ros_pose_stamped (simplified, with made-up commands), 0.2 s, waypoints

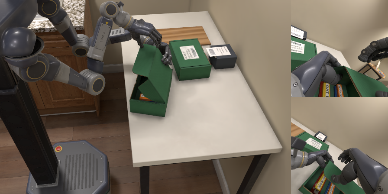R 518 63 249, 25 -3 -97, 96 -12 26, 55, tips 18 11 125, 21 81 125, 4 81 125, -12 82 121, -27 84 109. L 578 47 164, -7 -97 -22, -99 8 -6, 4, tips 8 -30 123, 19 -45 122, 4 -53 123, -12 -63 120, -28 -86 110. Base. Camera 374 -983 973, 8 70 -71, 99 -12 0
right_pose: {position: {x: 0.5175, y: 0.0632, z: 0.2493}, orientation: {x: 0.744, y: 0.656, z: 0.086, w: 0.097}}
right_gripper: {position: 0.0549}
right_thumb: {thumb_x: 0.0180, thumb_y: 0.0114, thumb_z: 0.1247}
right_index: {index_x: 0.0211, index_y: 0.0812, index_z: 0.1252}
right_middle: {middle_x: 0.0037, middle_y: 0.0813, middle_z: 0.1253}
right_ring: {ring_x: -0.0124, ring_y: 0.0819, ring_z: 0.1213}
right_little: {little_x: -0.0272, little_y: 0.0839, little_z: 0.1091}
left_pose: {position: {x: 0.5779, y: 0.0474, z: 0.1642}, orientation: {x: 0.516, y: -0.588, z: 0.437, w: 0.444}}
left_gripper: {position: 0.0037}
left_thumb: {thumb_x: 0.0078, thumb_y: -0.0305, thumb_z: 0.1231}
left_index: {index_x: 0.0190, index_y: -0.0452, index_z: 0.1217}
left_middle: {middle_x: 0.0043, middle_y: -0.0532, middle_z: 0.1232}
left_ring: {ring_x: -0.0122, ring_y: -0.0628, ring_z: 0.1204}
left_little: {little_x: -0.0279, little_y: -0.0856, little_z: 0.1097}
base: {forward: 0.0000, left: 0.0000, turn_left: 0.000}

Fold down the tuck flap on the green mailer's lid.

right_pose: {position: {x: 0.5157, y: 0.0559, z: 0.2372}, orientation: {x: 0.749, y: 0.649, z: 0.086, w: 0.099}}
right_gripper: {position: 0.0602}
right_thumb: {thumb_x: 0.0145, thumb_y: 0.0063, thumb_z: 0.1247}
right_middle: {middle_x: 0.0037, middle_y: 0.0814, middle_z: 0.1253}
right_little: {little_x: -0.0277, little_y: 0.0830, little_z: 0.1095}
left_pose: {position: {x: 0.5788, y: 0.0470, z: 0.1640}, orientation: {x: 0.520, y: -0.582, z: 0.436, w: 0.449}}
left_gripper: {position: 0.0000}
left_thumb: {thumb_x: 0.0274, thumb_y: -0.0613, thumb_z: 0.1098}
left_index: {index_x: 0.0195, index_y: -0.0383, index_z: 0.1183}
left_middle: {middle_x: 0.0048, middle_y: -0.0435, middle_z: 0.1179}
left_ring: {ring_x: -0.0123, ring_y: -0.0577, ring_z: 0.1191}
left_little: {little_x: -0.0278, little_y: -0.0856, little_z: 0.1097}
base: {forward: 0.0001, left: 0.0000, turn_left: 0.000}
